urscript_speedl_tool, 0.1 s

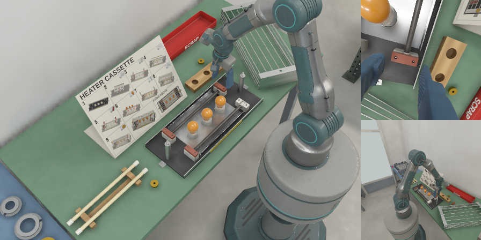R 130 1262 1123, -9 99 9, -73 -12 67, 64. Base. Camera 1347, -1 82 58, 100 2 0

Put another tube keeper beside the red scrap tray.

speedl(in_tool([0.003, 0.000, -0.002, 0.00, 0.00, 0.00]), a=5)
rq_move(74)
set_base([0.000, 0.000, 0.00])
